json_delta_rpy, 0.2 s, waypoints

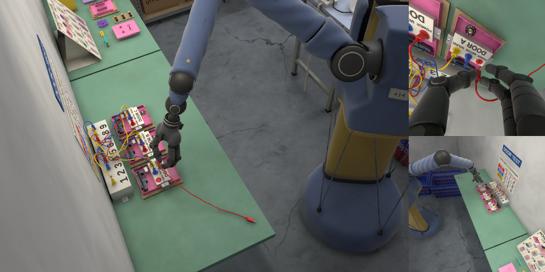R 369 -915 126, 34 -29 -90, 52 85 -8, 8, tips 0 -10 172, 15 27 178, -15 16 177. Base. Camera 1211 -522 1375, -61 -15 -78, -14 99 -8

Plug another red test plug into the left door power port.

{"arm": {"position": {"x": 20.4, "y": -15.3, "z": -38.0}, "rotation": {"roll": -0.2, "pitch": -0.4, "yaw": 0.0}, "grip": 0.00, "thumb": {"thumb_x": 0.0, "thumb_y": 11.2, "thumb_z": -6.0}, "index": {"index_x": 0.0, "index_y": 0.1, "index_z": -0.1}, "middle": {"middle_x": 0.0, "middle_y": -19.9, "middle_z": -9.0}}, "base": {"forward": -0.1, "left": 0.0, "turn_left": 0.0}}
